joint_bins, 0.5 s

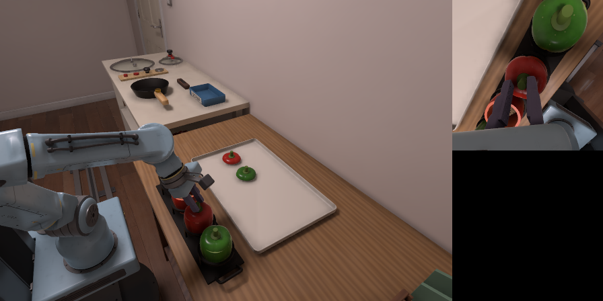R joints 118 34 113 126 -76 69 -132, 362 -230 107, 29 -31 -91, -73 -69 0, 22. Torso joints 298. Camera 223 -631 587, 40 70 -59, 87 -50 0

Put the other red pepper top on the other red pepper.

131 126 138 120 134 138 118 77 128
